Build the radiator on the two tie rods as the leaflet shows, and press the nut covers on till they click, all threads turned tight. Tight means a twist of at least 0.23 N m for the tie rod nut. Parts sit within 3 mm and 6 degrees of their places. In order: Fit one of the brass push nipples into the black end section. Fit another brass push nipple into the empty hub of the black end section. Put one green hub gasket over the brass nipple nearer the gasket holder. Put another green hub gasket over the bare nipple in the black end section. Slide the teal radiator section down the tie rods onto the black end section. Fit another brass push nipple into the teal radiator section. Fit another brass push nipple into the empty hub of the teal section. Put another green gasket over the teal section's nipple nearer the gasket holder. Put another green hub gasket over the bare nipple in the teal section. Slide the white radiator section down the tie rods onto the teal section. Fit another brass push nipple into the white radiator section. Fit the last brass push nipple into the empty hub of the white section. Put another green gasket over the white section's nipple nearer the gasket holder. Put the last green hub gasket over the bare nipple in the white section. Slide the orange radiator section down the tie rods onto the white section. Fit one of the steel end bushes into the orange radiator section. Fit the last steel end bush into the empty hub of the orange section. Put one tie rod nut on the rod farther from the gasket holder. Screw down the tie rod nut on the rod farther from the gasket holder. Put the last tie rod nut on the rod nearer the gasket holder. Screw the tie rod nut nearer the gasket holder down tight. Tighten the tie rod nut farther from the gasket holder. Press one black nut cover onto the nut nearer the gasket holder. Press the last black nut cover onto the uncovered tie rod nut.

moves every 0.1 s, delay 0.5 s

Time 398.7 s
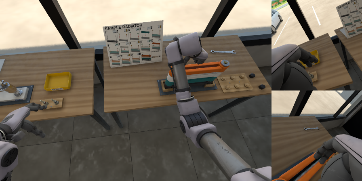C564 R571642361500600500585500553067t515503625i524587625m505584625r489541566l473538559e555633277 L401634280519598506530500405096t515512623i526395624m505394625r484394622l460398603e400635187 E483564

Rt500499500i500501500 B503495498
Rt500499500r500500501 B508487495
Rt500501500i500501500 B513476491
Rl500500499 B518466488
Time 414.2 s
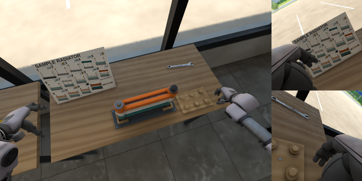C564 R629694330500600500519500598047t515516624i523578625m505578625r489540566l473538559e630616229 L401634280519598506530500405096t515512623i526395624m505394625r484394622l460398603e400635187 E483564

hold
R509506507
R517513514
R517518516
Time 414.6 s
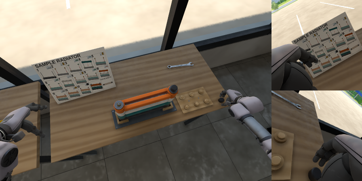C564 R640701330500600500522500598047t515516624i523578625m505578625r489540566l473538559e627620232 L401634280519598506530500405096t515512623i526395624m505394625r484394622l460398603e400635187 E483564

R512521511
R506522505
R502519502
R500512501
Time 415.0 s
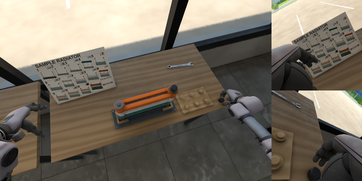C564 R641702331500600500522500598047t515516624i523578625m505578625r489540566l473538559e626621233 L401634280519598506530500405096t515512623i526395624m505394625r484394622l460398603e400635187 E483564

hold
hold
Rt500502500i500499500m500499500
Rt500506500i500496500m500496500
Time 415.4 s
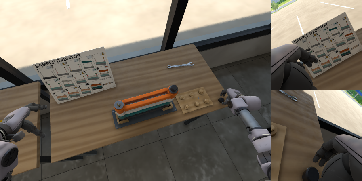C564 R647710335500600500522500598047t515516624i523578625m505578625r489540566l473538559e617627242 L401634280519598506530500405096t515512623i526395624m505394625r484394622l460398603e400635187 E483564

hold
Rt500504500i500496500m500496500
Rt500504500i500496500m500496500
Ri500496500m500496500
Rt500503500i500496500m500496500
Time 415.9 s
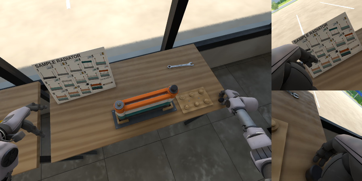C564 R647713336500600500522500598046t515516624i523578625m505578625r489540566l473538559e615629244 L401634280519598506530500405096t515512623i526395624m505394625r484394622l460398603e400635187 E483564

Rt500503500i500496500m500496500
Rt500504500i500496500m500496500
Rt500499500i500496500m500501500
Rt500504499i500499500m500499500
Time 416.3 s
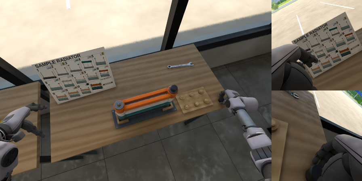C564 R647713336500600500522500598034t515523624i523572625m505572625r489540566l473538559e615629244 L401634280519598506530500405096t515512623i526395624m505394625r484394622l460398603e400635187 E483564

Rt501513497i500497499m500495498r500500498l500500498
Rt502517496i500495499m500493498r500500497
Rt501512497m500494498r500500497l500500497
R500499500t501513497i499493498m500493498r500500497
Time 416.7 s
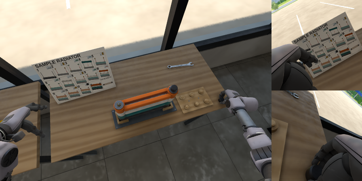C564 R647713336500600500522500598029t515524625i522568625m505569625r489540566l473538559e615629244 L401634280519598506530500405096t515512623i526395624m505394625r484394622l460398603e400635187 E483564

R500494500r500500497l500500498
R500486500r500500497l500500498
R499476500r500501497l500500498
R495469502
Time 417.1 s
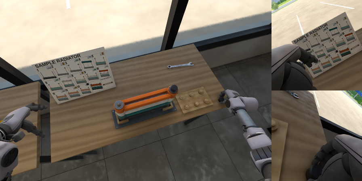C564 R647713336500600500522500598027t515527624i522568625m505569625r489540564l473538558e615629244 L401634280519598506530500405096t515512623i526395624m505394625r484394622l460398603e400635187 E483564

R484466504t501515496m500492497r500501498l500501498
R473467507500499501500t502517495i499492498r500501498l500501498
R464470509t502519495i499491498m500491497l500501498
R462473510500499500500t502520494r500501499
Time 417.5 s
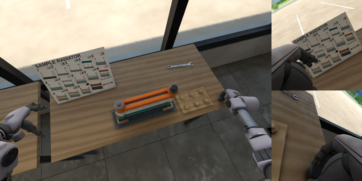C564 R647709336500600500522500598027t515526624i522567625m505569625r489540560l473538555e619626241 L401634280519598506530500405096t515512623i526395624m505394625r484394622l460398603e400635187 E483564

R465478508500499500500t502519494m500490496r500501499l500501499
R474484506
R486491503500499501500
hold
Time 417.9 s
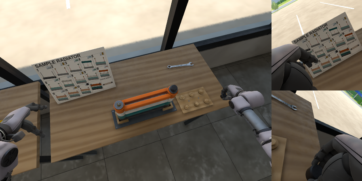C564 R641697337500600500522500598026t515527624i522567625m505568625r488542557l473538553e625621237 L401634280519598506530500405096t515512623i526395624m505394625r484394622l460398603e400635187 E483564

R500500500
hold
B499501500
B497505502
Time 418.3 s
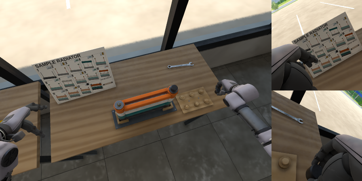C564 R627688340501600500521500598026t515527624i522567625m505568625r488543556l472539551e625620237 L401634280519598506530500405096t515512623i526395624m505394625r484394622l460398603e400635187 E483564

B492514505
B486525509
B480534512
B475543515
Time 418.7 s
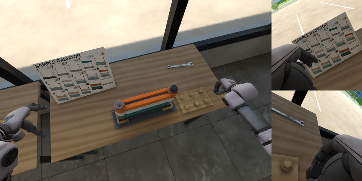C564 R626687341500600500520500598026t515527624i522567625m505568625r488543556l472540551e626620237 L401634280519598506530500405096t515512623i526395624m505394625r484394622l460398603e400635187 E483564

B471550518
B468554520
B466558521
B465559521
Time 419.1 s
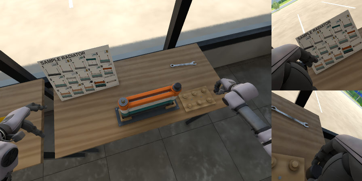C564 R626687341500600500520500598026t515527624i522567625m505568625r488543556l472540551e625620237 L401634280519598506530500405096t515512623i526395624m505394625r484394622l460398603e400635187 E483564

B465558521
B467556520
B470552519
B472548517
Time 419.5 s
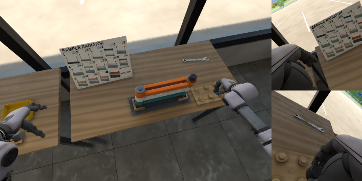C564 R626687341500600500520500598026t515527624i522567625m505568625r488543556l472540551e628620238 L401634280519598506530500405096t515512623i526395624m505394625r484394622l460398603e402635191 E483564

B477539514
B482530511
B488521508
B494511504
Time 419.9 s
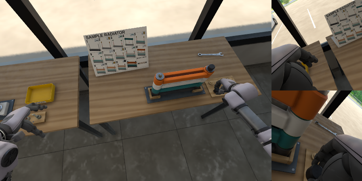C564 R626687341500600500520500598026t515527624i522567625m505568625r488543556l472540551e625620237 L401634280519598506530500405096t515512623i526395624m505394625r484394622l460398603e400635187 E483564

hold
hold
hold
Ri499490497m500490497l500501500
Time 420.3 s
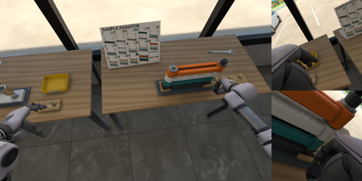C564 R626687341500600500520500598026t515527624i522567625m505568625r488543556l472540551e626620237 L401634280519598506530500405096t515512623i526395624m505394625r484394622l460398603e400635187 E483564

hold
hold
R490490503
R479479505500499500500
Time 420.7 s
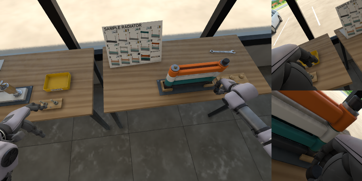C564 R626687341500600500520500598026t515527624i522567625m505568625r488543556l472540551e625620237 L401634280519598506530500405096t515512623i526395624m505394625r484394622l460398603e400635187 E483564

R470469508
R466465509500499500500
R464463509500499500500
R463463509500498500500
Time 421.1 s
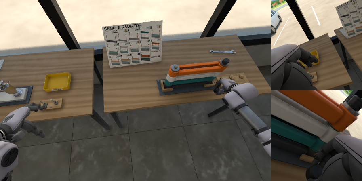C564 R626687341500600500520500598026t515527624i522567625m505568625r488543556l472540551e625620237 L401634280519598506530500405096t515512623i526395624m505394625r484394622l460398603e400635187 E483564

R463464510
R461467510
R458469511499499500500
R456473511499498500500
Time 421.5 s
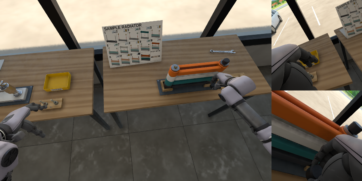C564 R611672345500600501519499598026t515527624i522567625m505568625r488543556l472540551e625619240 L401634280519598506530500405096t515512623i526395624m505394625r484394622l460398603e400635187 E483564

R454477512500498500500
R453481512
R451483512500499500500
R452486512500498500500
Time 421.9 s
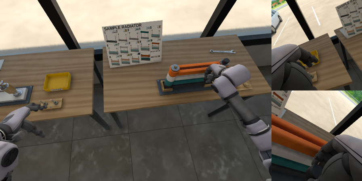C564 R597659348500600501517499599026t515527624i522567625m505568625r488543556l472540551e619624245 L401634280519598506530500405096t515512623i526395624m505394625r484394622l460398603e400635187 E483564

R459489511
R467491508
R482495505
hold
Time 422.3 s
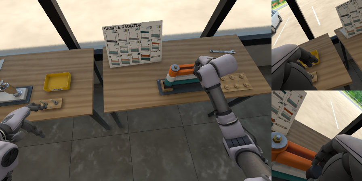C564 R578650353500600501515499599026t515527624i522567625m505568625r488543556l472540551e597637256 L401634280519598506530500405096t515512623i526395624m505394625r484394622l460398603e400635187 E483564

R501500500
hold
hold
hold
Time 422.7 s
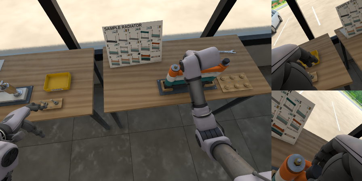C564 R562645357500600501513499599026t515527624i522567625m505568625r488543556l472540551e572641264 L401634280519598506530500405096t515512623i526395624m505394625r484394622l460398603e400635187 E483564

hold
R501501500
hold
hold
hold
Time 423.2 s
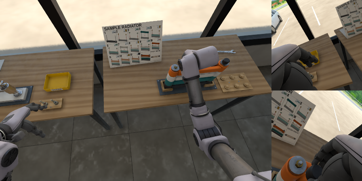C564 R562645357500600501513499599026t515527624i522567625m505568625r488543556l472540551e570641265 L401634280519598506530500405096t515512623i526395624m505394625r484394622l460398603e400635187 E483564

R491501507t503529490i499485495m500485494
R483502513t504537484i498481493m500481492
R479504515i498480493
R483507512t505539483i498479493m500480492
R491511506m500479491
R496513503
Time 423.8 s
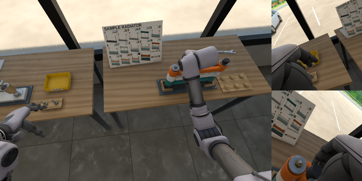C564 R562645357500600501513499599026t515527624i522567625m505568625r488543556l472540551e570641265 L401634280519598506530500405096t515512623i526395624m505394625r484394622l460398603e400635187 E483564

R500513500
R501512500
R501511501
R501511501
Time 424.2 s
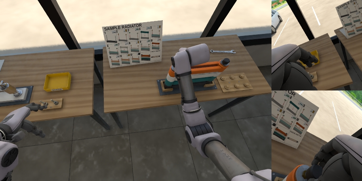C564 R554648362500600500513500599025t514527624i522566625m505568625r488543556l472540551e560640268 L401634280519598506530500405096t515512623i526395624m505394625r484394622l460398603e400635187 E483564

R501514500
R501517500t506541481i499482493m500481492
R500516499
hold
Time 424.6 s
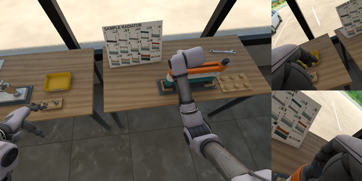C564 R554652363500600501513499599025t514527624i522566625m505568625r488543556l472540551e560641266 L401634280519598506530500405096t515512623i526395624m505394625r484394622l460398603e400635187 E483564

R501509497
R501504497
R501500497
R501497498
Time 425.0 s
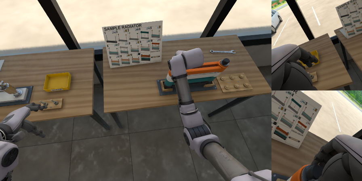C564 R554654364500600502513498599024t513525624i522563624m505565623r488543556l472540551e560641266 L401634280519598506530500405096t515512623i526395624m505394625r484394622l460398603e400635187 E483564

R501496498
hold
Rt506540482i498481494m500481492
hold
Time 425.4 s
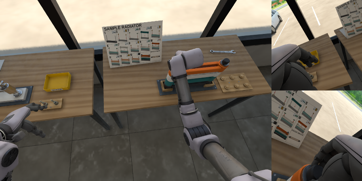C564 R554654363500600501513499599025t513525624i522563624m505565623r488543556l472540551e560641266 L401634280519598506530500405096t515512623i526395624m505394625r484394622l460398603e400635187 E483564

Rt504531488i499485495m500485494
Rt501511497i500495498m500495498
Rt500499500i500500499m500499500
Ri500500499m500500499
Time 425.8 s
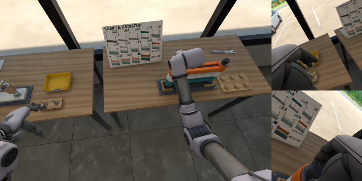C564 R554653363500600501513499599025t513526624i522565625m505566624r488543556l472540551e560641266 L401634280519598506530500405096t515512623i526395624m505394625r484394622l460398603e400635187 E483564

R500498500t500499500i500500499m500500499
R500499500i500499500
Rt500497499i500502500m500502500
Rt501493500i501507501m500506501r500499503l500499502
Rt501494500i501510501m500508501r500499505l500499504
Rt501497500i501506500m500505500r500499505l500499504
R500498500t501500500i500501500m500501500r500499505l500499504
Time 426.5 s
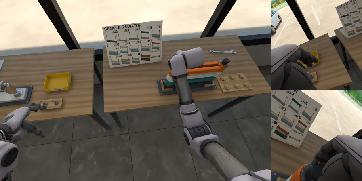C564 R554653363500600501513499599030t513524624i522568624m505569624r488543556l472540551e560641266 L401634280519598506530500405096t515512623i526395624m505394625r484394622l460398603e400635187 E483564

R500487500t501501500i500498500m500498500r500499505l500499504
R500475497500499500500r500499504l500499503
R499470484500494502500l500499502
R497474469499489505500
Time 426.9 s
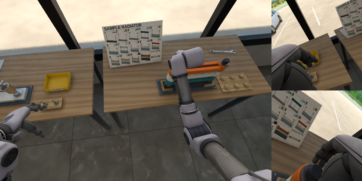C564 R554653363500600501513499599043t514518624i523576625m505576625r488542560l472539554e560641267 L401634280519598506530500405096t515512623i526395624m505394625r484394622l460398603e400635187 E483564

R496481456499485507500
R495485450499483508500
R495488448498482509500
R495488449498482509500
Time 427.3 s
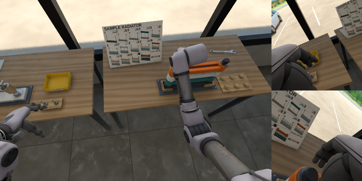C564 R554646362500600501512499599041t515519624i523575625m505574625r489540565l473538559e560640268 L401634280519598506530500405096t515512623i526395624m505394625r484394622l460398603e400635187 E483564

R496490455498484508500
R495492464498488506500
R496496479498493504500
R497499492
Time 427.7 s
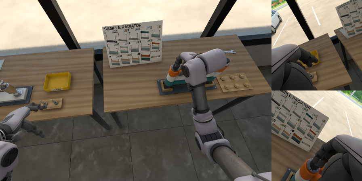C564 R552638344490600500491499600041t515519624i523575625m505574625r489540566l473538559e572642262 L401634280519598506530500405096t515512623i526395624m505394625r484394622l460398603e400635187 E483564

R499500499
hold
hold
hold
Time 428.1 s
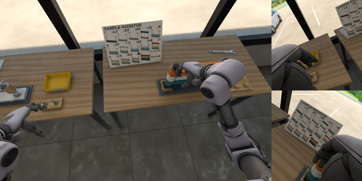C564 R550634327482598495472500596041t515519624i523575625m505574625r489540566l473538559e598638252 L401634280519598506530500405096t515512623i526395624m505394625r484394622l460398603e400635187 E483564

hold
hold
hold
hold
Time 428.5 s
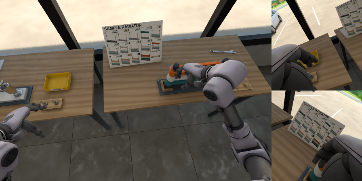C564 R549634326481598494471500596041t515519624i523575625m505574625r489540566l473538559e603635251 L401634280519598506530500405096t515512623i526395624m505394625r484394622l460398603e400635187 E483564

hold
hold
hold
hold
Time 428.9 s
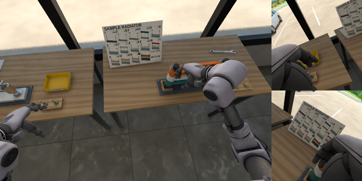C564 R549634326481598494471500596041t515519624i523575625m505574625r489540566l473538559e603635251 L401634280519598506530500405096t515512623i526395624m505394625r484394622l460398603e400635187 E483564

hold
hold
hold
hold
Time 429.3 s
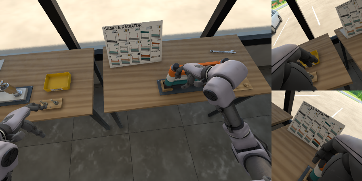C564 R549634326481598494471500596041t515519624i523575625m505574625r489540566l473538559e603635251 L401634280519598506530500405096t515512623i526395624m505394625r484394622l460398603e400635187 E483564

done
